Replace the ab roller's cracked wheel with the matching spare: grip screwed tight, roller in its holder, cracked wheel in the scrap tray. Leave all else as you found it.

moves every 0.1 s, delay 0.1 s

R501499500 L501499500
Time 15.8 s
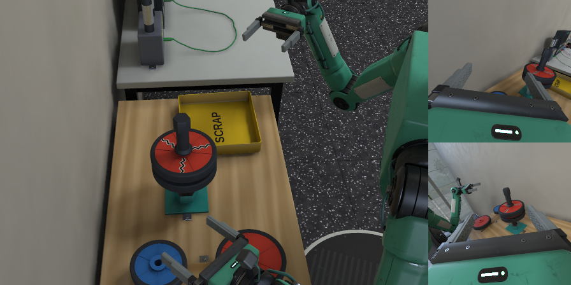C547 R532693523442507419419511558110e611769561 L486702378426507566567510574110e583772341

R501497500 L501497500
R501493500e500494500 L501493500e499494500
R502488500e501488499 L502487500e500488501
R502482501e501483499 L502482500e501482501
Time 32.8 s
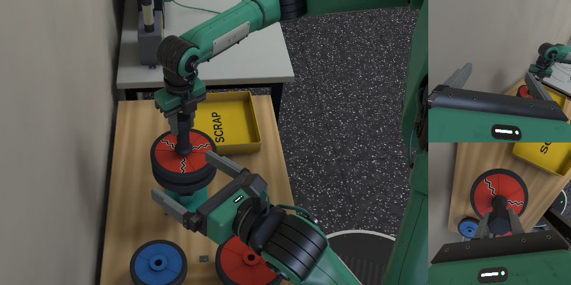C547 R480714463499600500567500574035e546664530 L486654377426507566567510574110e583725341

R502498501500443499500
R502498501500443499500
R503498501500442499500
R503498501500442499500
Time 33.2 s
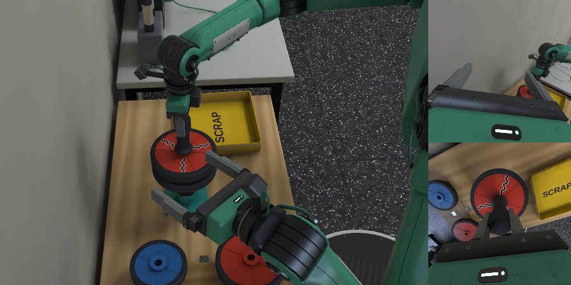C547 R480713463499600500490500599035e546661531 L486654377426507566567510574110e583725341

R503498501500443499500
R503498501500443499500
R502498501501443499500
R502498501501443498500
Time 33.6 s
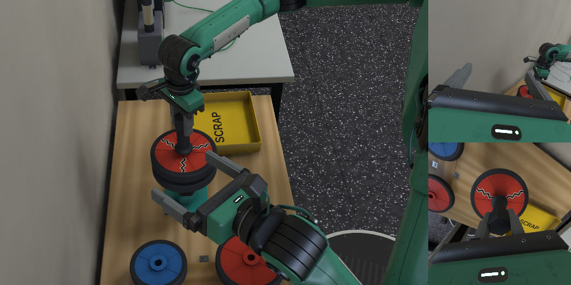C547 R480713463499600499419499559035e545658532 L486654377426507566567510574110e583725341

R502498501501443499500e499497496
R503497502501443499500
R503497502501443499500
R502497502501443499500
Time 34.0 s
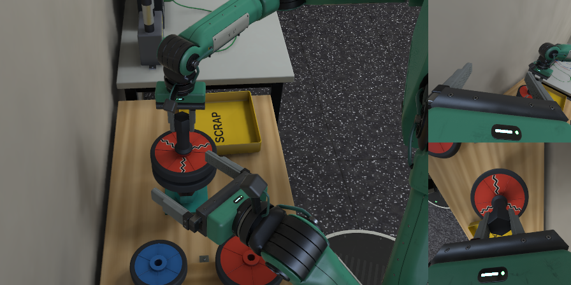C547 R480713463499600499401499490035e545657532 L486655377426507566567509574110e583725341

R502497502502443499500
R502497501502443499500
R502497502502442499500
R502497502502443500500
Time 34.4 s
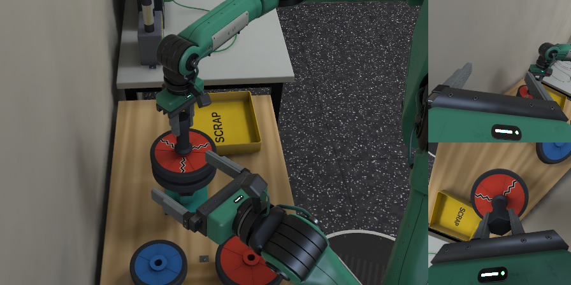C547 R480713463500600499441499419035e545655532 L486654377426507566567510574110e583725341

R502497502501443500500
R502497502501443500500
R502497502501442500500
R502497501501446500500e499499495
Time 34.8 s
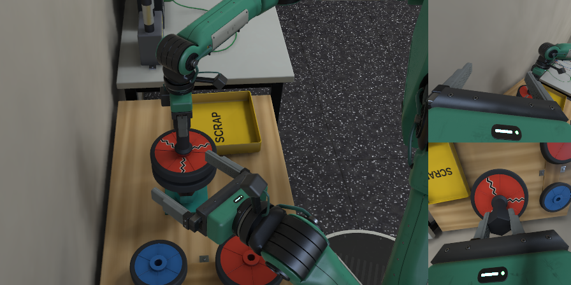C547 R481713463500600499531499405035e544653532 L486654378426507566567510574110e583725341

R502497501501466500500
hold
R502497501501498500500
hold
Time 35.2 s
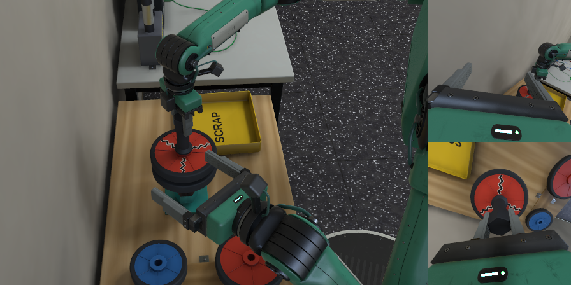C547 R481713463500600499558499418035e544653532 L486654378426507566567510574110e583725341

R501497501501500500517
hold
hold
R502499501
R502499501500504500500
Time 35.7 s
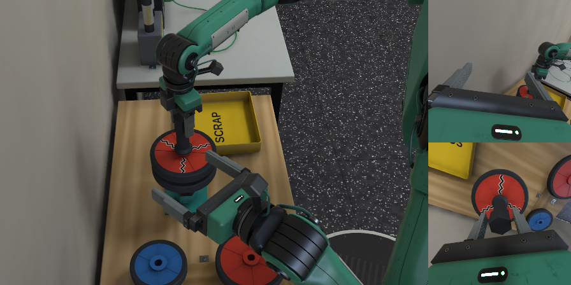C547 R481712463500600500558500418052e544653532 L486654378426507566567510574110e583725341

R502499501500522500500
R502500501500542500500
R502500500501552500500
R501499500501555500500
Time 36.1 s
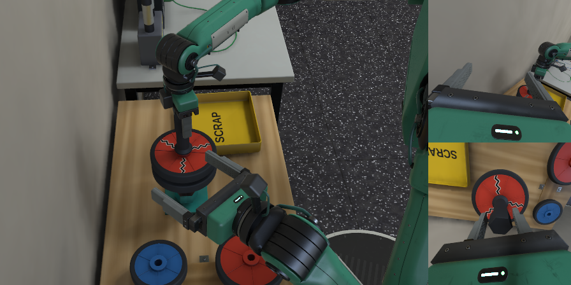C547 R481713464501600500520500402052e544653531 L486654378426507566567510574110e583725341

R501499500500555501500
R502499501500555501500
R502499501500554500500
R501499501500554500500
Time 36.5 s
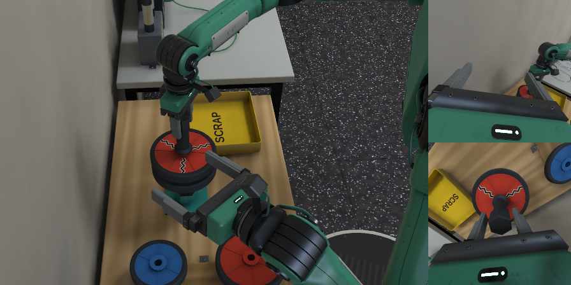C547 R481713463500600500443500418052e544654531 L486654377426507566567510574110e583725341

R501499501500555501500e501508499
R502499501500555501500
R502499500500555500500
R501499500500555500500
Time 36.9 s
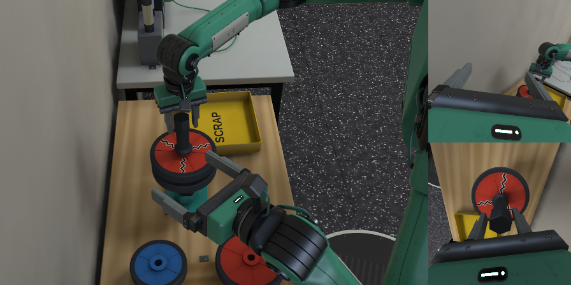C547 R481713463500600500401500484052e545657531 L486654377426507566567509574110e583725341

R501500501500555500500
R502499501500554501500
R502499501500555501500
R501499500500555500500
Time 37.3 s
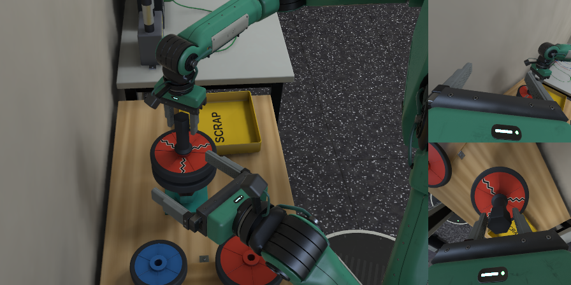C547 R481713463500600500414500552052e545658532 L486654377426507566567510574110e583725341

R501499501500555500500
R502499500501555500500e501508495
R502499501501555500500
R501499501500555500500
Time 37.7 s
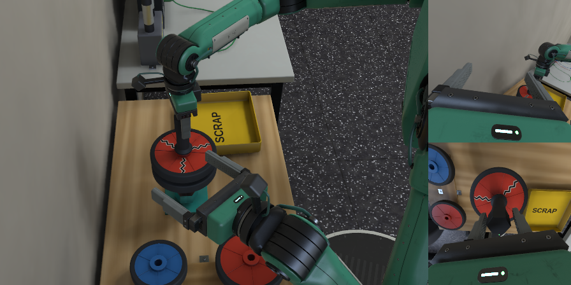C547 R481713463500600500478500598052e545660531 L486654377426507566567510574110e583725341

R501499501500554501500
R502500501500555501500
R502499500500555500500
R501499501500555500500
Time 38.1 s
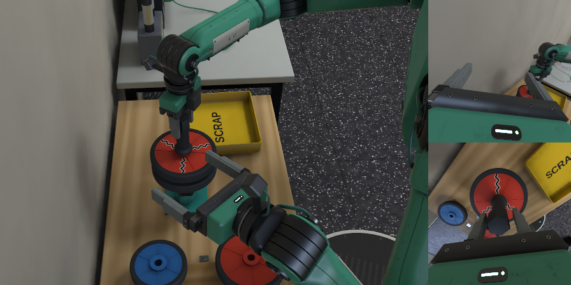C547 R481713463500600500564500577052e546664530 L486654378426507566567510574110e583725341

R501499500500554500500
R502500501500551500500
R502499501501533500500
hold
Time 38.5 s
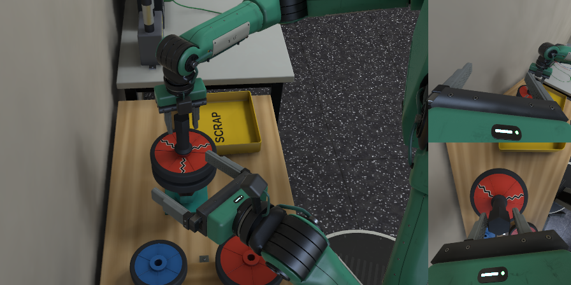C547 R481713463500600500598500520052e546666530 L486654377426507566567510574110e583725341

hold
R501499501500500500460
R501499501500500500460
R501499501499500500460
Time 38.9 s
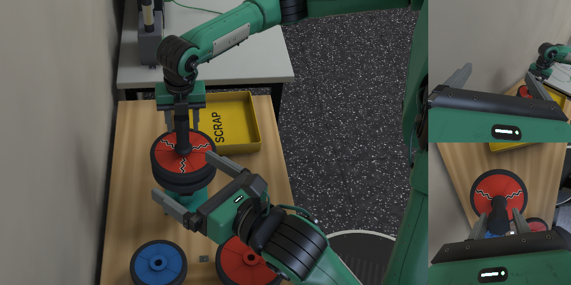C547 R480713463500600501600500509036e546666529 L486654377426507566567510574110e583725341

hold
R502499500500498501500
R502499500500487501500e500502498
R501498500499475500500
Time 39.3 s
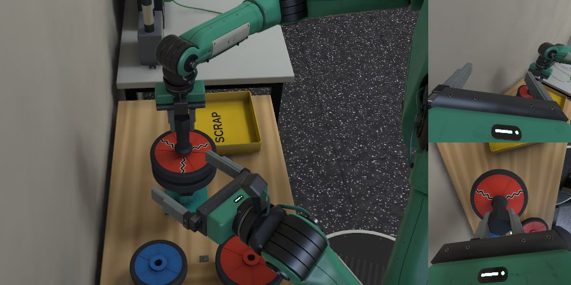C547 R481713463500600501599500512035e546667529 L486654378426507566567510574110e583725341

R501498500499460500500
R502498500499449500500
R503498501499444500500
R502498501499443499500
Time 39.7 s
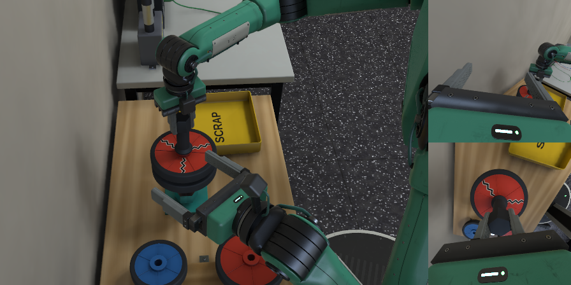C547 R480713463499600501574500568035e546664530 L486654378426507566567510574110e583725341

R502498501499443499500
R503498500499443499500
R503498500500443499500
R503498500500442498500
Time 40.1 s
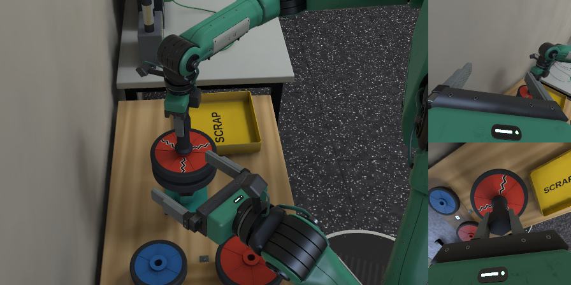C547 R480713463498600500500500600035e545660531 L486654377426507566567510574110e583725341

R503498501500442498500
R503498501500443498500e499497497
R503498502501443498500
R503498502501443498500
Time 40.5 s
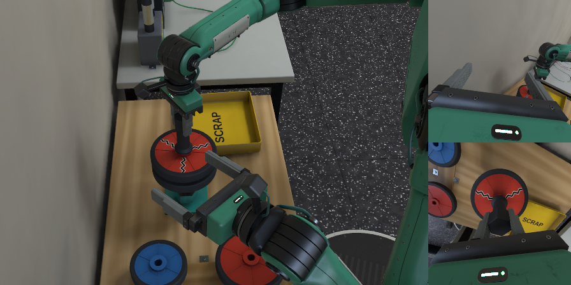C547 R480713463498600499425499566035e545658532 L486655377426507566567509574110e583725341

R503498502501443498500
R503497502501443498500
R502497502502443499500
R502497502502443499500
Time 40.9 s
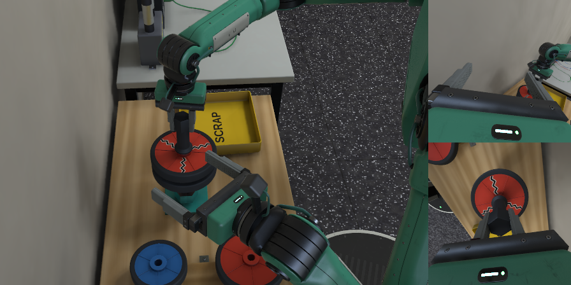C547 R480713463499600498401499489035e545656532 L486654377426507566567510574110e583725341

R502497502502444499500
R502497502502443499500
R502497503502443500500
R502497503502443500500e499497496
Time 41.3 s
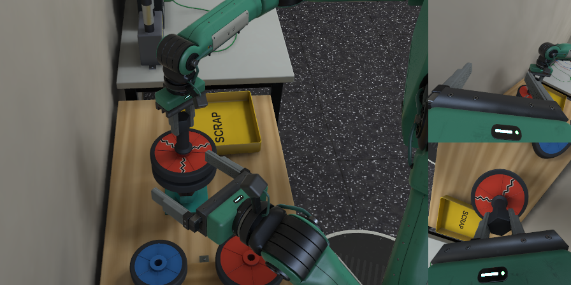C547 R480713463500600499441499419035e545654532 L486654377426507566567510574110e583725341

R501497502502442500500
R501497502502443500500
R501497502501443500500
R501497502501446500500
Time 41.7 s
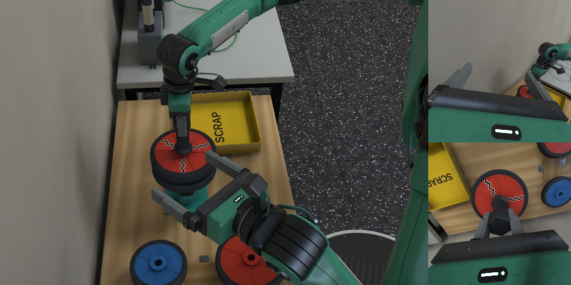C547 R481713463501600499521499402035e544653532 L486654378426507566567510574110e583725341

R502497501501466501500
R502497501
hold
hold
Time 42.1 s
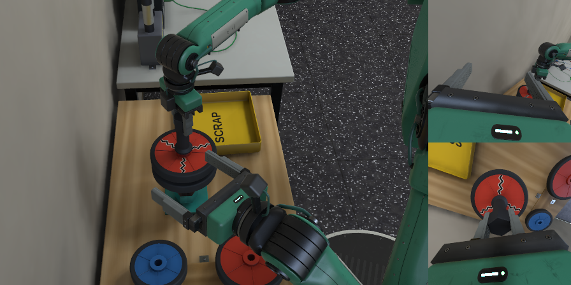C547 R481713463500600499558499419035e544652532 L486654378426507566567510574110e583725341

R501497501501500501517
hold
R502497501
hold
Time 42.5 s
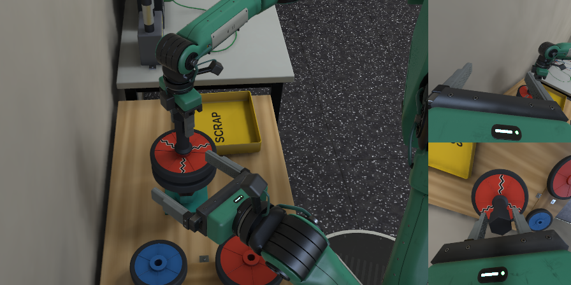C547 R480712463500600500558500419052e544652532 L486654378426507566567510574110e583725341

R501499501500512500500
R501500501500533500500
R502500500500549500500
R502499500500555500500
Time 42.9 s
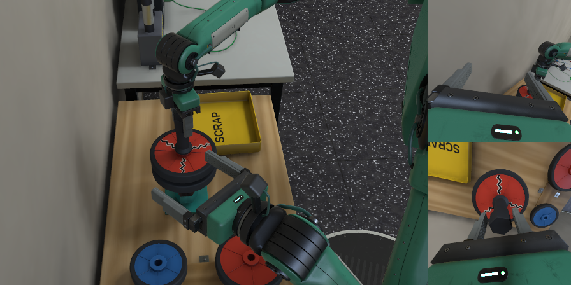C547 R480712464500600500530500405052e544652532 L486655378426507566567510574110e583725341

R502499500500555500500e500507497
R501499501500555500500
R501500501500555500500
R501499501500555500500
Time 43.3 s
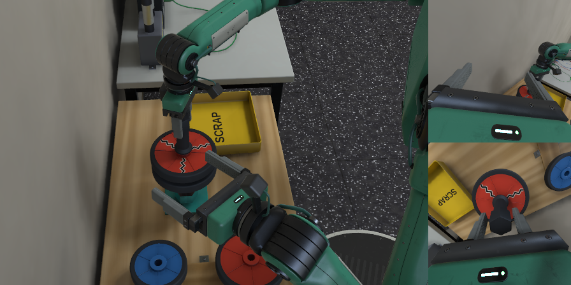C547 R480712463500600500452500412052e544654532 L486654377426507566567509574110e583725341

R502499501500555500500
R502499501501554501500
R502499500501555501500
R502499500500555500500
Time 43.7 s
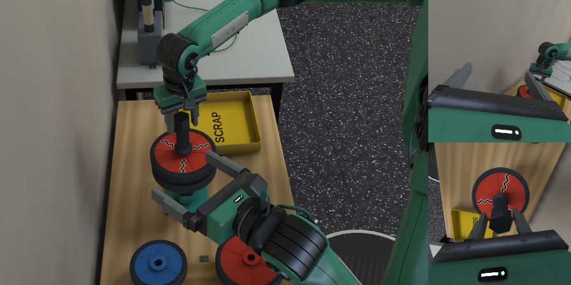C547 R481713464500600500404500473052e545655532 L486654378426507566567510574110e583725341

R501499501500555500500e501508497
R501499501500554501500
R502500501500554501500
R502499501500555500500
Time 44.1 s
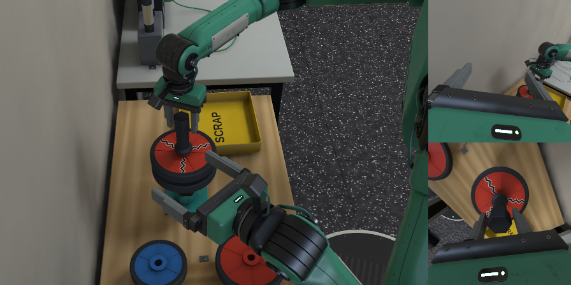C547 R481713463500600500414500551052e545658532 L486654378426507566567510574110e583725341

R501499501500555500500
R501499500500555500500
R502499500500555500500
R502499500501555500500
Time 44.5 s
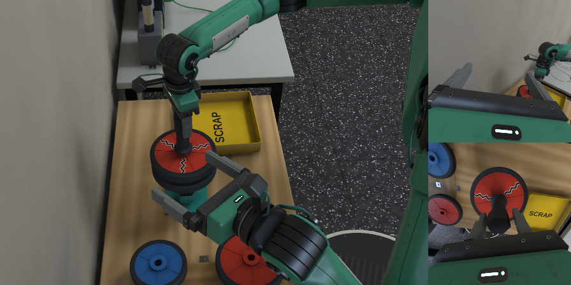C547 R480713463500600500468500595052e545660531 L486654377426507566567510574110e583725341

R501499501501554501500
R501499501500555501500e501510496
R502499501500555500500
R502500501500555500500
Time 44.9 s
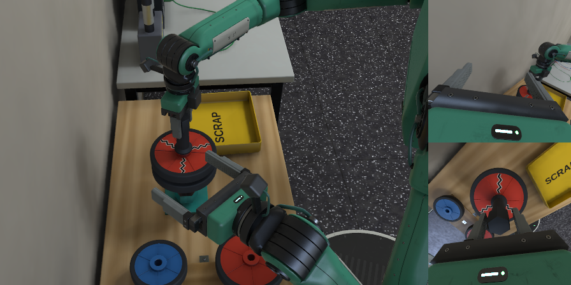C547 R481713463500600500555500584052e546664530 L486654377426507566567510574110e583725341

R501499501500555501500
R502500501500555500500
R501499501500543500500
R501499500500521500500
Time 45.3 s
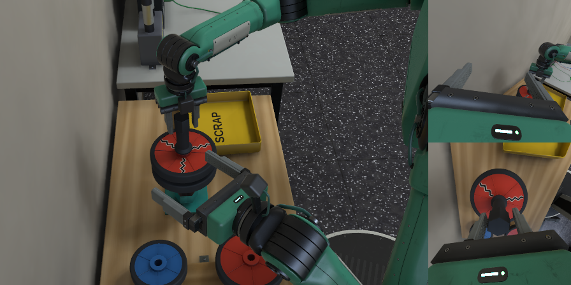C547 R481713464500600500598500520052e546666530 L486654378426507566567510574110e583725341

hold
hold
R502499501500500500460
R502499501500500500460
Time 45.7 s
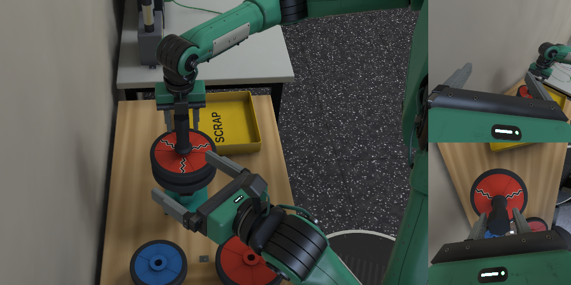C547 R481713463500600500600500510052e546667529 L486654377426507566567510574110e583725341

R501499501500500500460
R501499501500500500490
R502499501500493500490
R502499501500482500490
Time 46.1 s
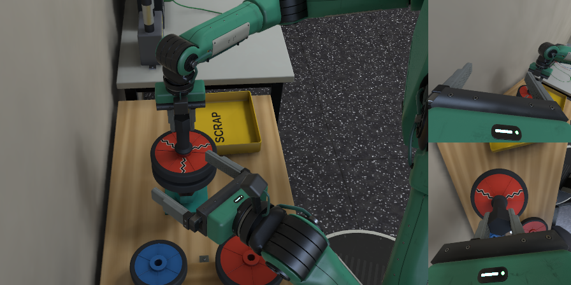C547 R480713463500600500599500510035e546666529 L486654377426507566567510574110e583725341

R502498501500468500500
R502498501500455500500
R502498501500446500500
R502498501500443500500
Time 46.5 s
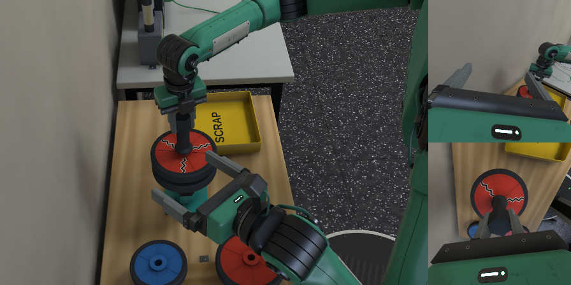C547 R480713463500600500586500551035e546664530 L486654378426507566567510574110e583725341

R502498501500443500500
R502498501500443500500
R502498501500443499500e499496498
R502498501500442499500
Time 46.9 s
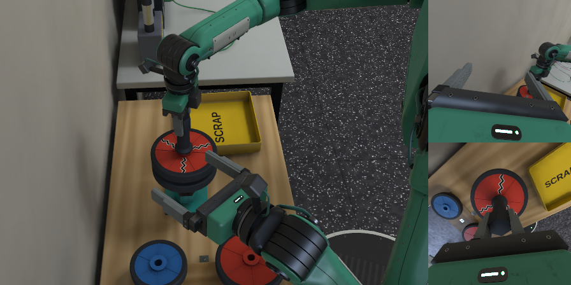C547 R480713463499600500510500599035e545661531 L486654377426507566567510574110e583725341

R502498501500442499500
R503498501500443499500
R503498501500443499500
R503498501501443499500
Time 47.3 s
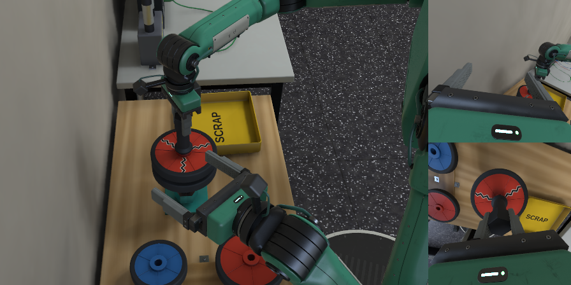C547 R480713463499600500441500581035e545659532 L486654377426507566567510574110e583725341

R502498501501443499500
R502498501501443498500
R502497501501442498500
R503497502501443499500
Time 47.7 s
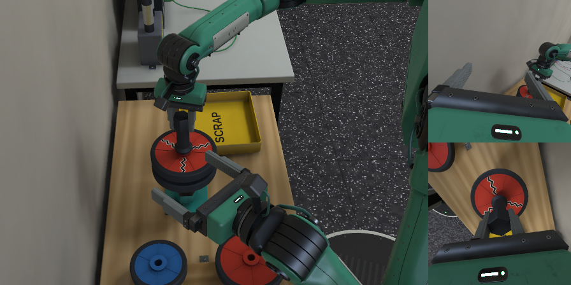C547 R480713463499600499400499500035e545656532 L486654377426507566567510574110e583725341

R503497502501443499500
R503497502501443499500e499500495
R502497502502444499500
R502497502502444499500
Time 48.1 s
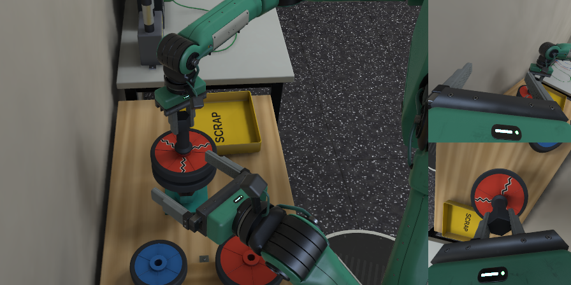C547 R480713463499600499433498425035e545655532 L486654377426507566567510574110e583725341

R502497502502443499500
R502497502502442500500
R502497502502443500500
R502497502501443500500
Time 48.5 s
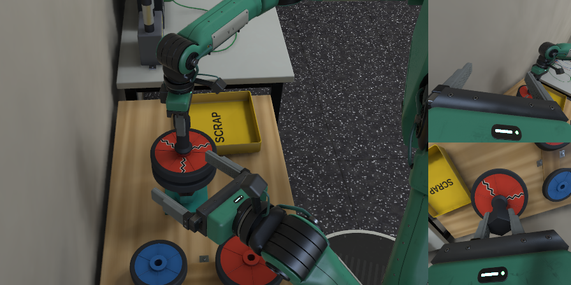C547 R481713463500600499510499401035e545653532 L486654377426507566567510574110e583725341

R501497501501455500500
R501497501502477500500
R502497501
hold
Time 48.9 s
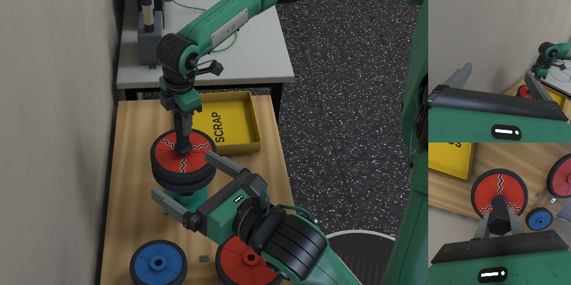C547 R480712463500600499558499419035e544652532 L486654377426507566567510574110e583725341

hold
R502497502501500500517
hold
hold
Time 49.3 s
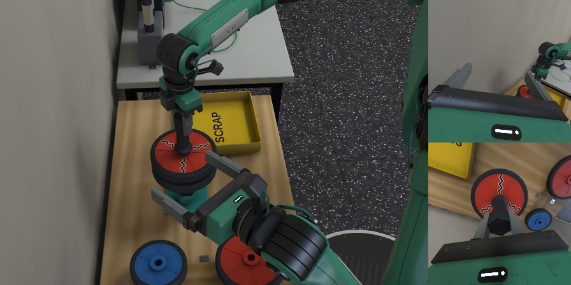C547 R480712463500600499558499419046e544652532 L486654378426507566567510574110e583725341

hold
R501499500501512500500
R501499500500534500500
R501499500500549500500
